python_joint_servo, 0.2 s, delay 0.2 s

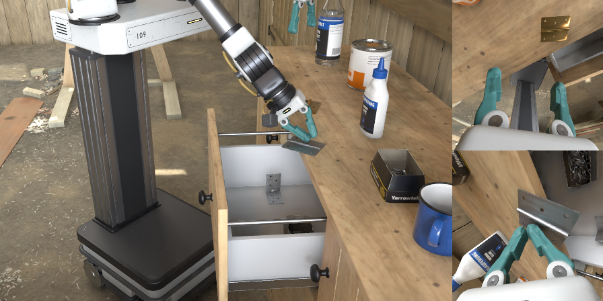R joints 8 66 17 74 38 10 19, 662 -91 268, 55 32 -77, -67 -39 -63, 0. L joints -5 25 0 100 0 55 5, 484 138 428, 0 0 -100, 0 -100 0, 72. Torso joints 709. Camera 1126 -902 726, -57 67 -48, 76 65 0
right.servo_j([0.136, 1.149, 0.293, 1.284, 0.659, 0.179, 0.334])
right.gripper.move(0.000)
left.servo_j([-0.092, 0.439, 0.003, 1.739, -0.002, 0.960, 0.096])
left.gripper.move(0.072)
torso.move(0.709)

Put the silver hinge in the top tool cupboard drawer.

right.servo_j([0.802, 1.336, 0.971, 1.780, 0.281, -0.427, 0.164])
right.gripper.move(0.040)
left.servo_j([-0.090, 0.437, 0.003, 1.741, -0.001, 0.960, 0.094])
